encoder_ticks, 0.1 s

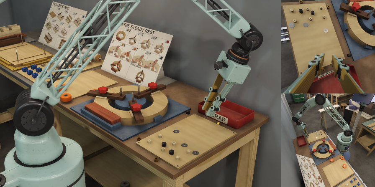R joints 120 37 93 8 70 -10, -279 -629 79, 28 23 -93, 89 -43 17, 30. Torso joints 10. Camera -1154 538 827, 67 -60 -43, -67 -74 -1
3411,2467,3108,2140,2847,1937,30,10

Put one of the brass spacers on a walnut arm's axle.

3388,2471,3089,2097,2835,1906,30,10
